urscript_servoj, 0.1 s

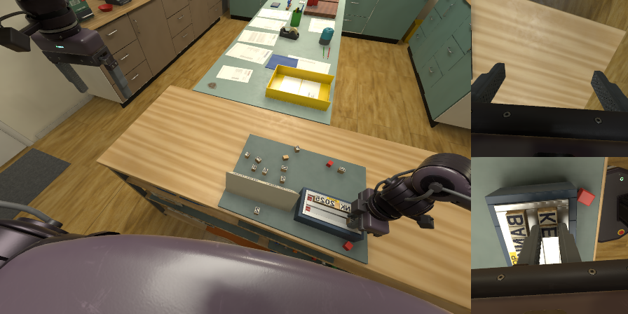R joints 94 80 -113 126 -73 -11 55, 331 -317 93, 0 0 -100, -98 18 0, 21. L joints -10 140 13 100 -76 47 117, 433 397 397, 0 0 -100, 0 100 0, 110. Torso joints 823. Base. Camera 125 13 662, 55 10 -83, 19 -98 0
servoj([1.6342, 1.3982, -1.9807, 2.2056, -1.2757, -0.1943, 0.9535]) # right
rq_move(207) # right
servoj([-0.1686, 2.4361, 0.2198, 1.7523, -1.3319, 0.8246, 2.0346]) # left
rq_move(0) # left
set_torso([0.823])
set_base([0.000, 0.000, 0.0000])

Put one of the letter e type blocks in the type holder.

servoj([1.6279, 1.4020, -1.9836, 2.1999, -1.2682, -0.1980, 0.9429]) # right
rq_move(228) # right
set_base([0.000, 0.000, -0.0001])
